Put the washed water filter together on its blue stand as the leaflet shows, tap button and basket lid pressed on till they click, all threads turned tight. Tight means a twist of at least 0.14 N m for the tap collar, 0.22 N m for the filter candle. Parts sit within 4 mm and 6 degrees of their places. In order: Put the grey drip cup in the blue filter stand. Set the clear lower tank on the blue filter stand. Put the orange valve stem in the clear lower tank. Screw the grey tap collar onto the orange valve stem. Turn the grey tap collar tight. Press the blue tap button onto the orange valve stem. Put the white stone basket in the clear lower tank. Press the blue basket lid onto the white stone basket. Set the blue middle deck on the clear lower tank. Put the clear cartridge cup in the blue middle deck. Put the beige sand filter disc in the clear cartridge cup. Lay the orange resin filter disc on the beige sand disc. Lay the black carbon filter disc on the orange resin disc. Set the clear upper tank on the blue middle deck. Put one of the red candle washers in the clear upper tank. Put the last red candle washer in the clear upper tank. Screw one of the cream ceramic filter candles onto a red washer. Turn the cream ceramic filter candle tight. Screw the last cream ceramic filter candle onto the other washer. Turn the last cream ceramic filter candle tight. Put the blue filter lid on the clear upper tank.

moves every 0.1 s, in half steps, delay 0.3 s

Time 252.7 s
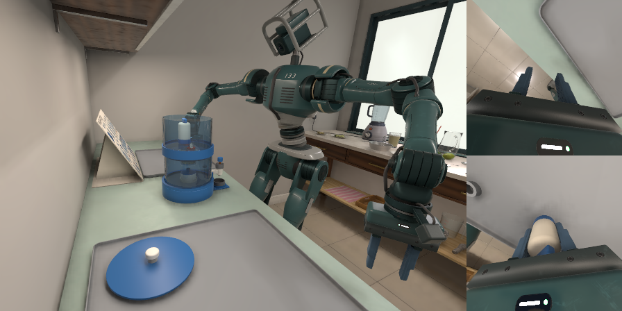C516 R453599555500600499401500514046e476507617 L587586341498600500412499547047e623500401

hold
hold
hold
hold
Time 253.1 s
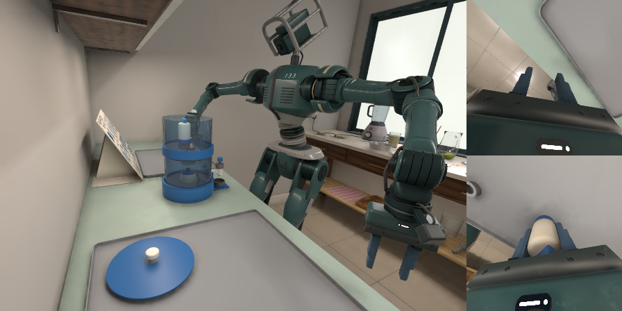C516 R453599555500600499401500514045e476507617 L587586341498600500412499547047e623500401

R501478498
R501456494
R501440478500490500500
R506432460501480498500
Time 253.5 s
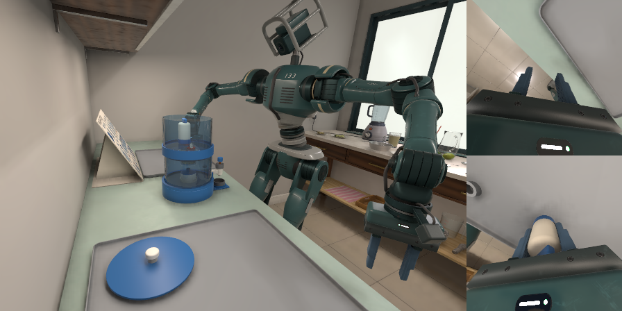C516 R453598555500600500401500514045e476507617 L587586341499600500412499547047e623500401

R509428443503474499500e478492474
R510424432500470500500e472490464
R511424431500468500500e469488458
R511424431500468500500e469492453
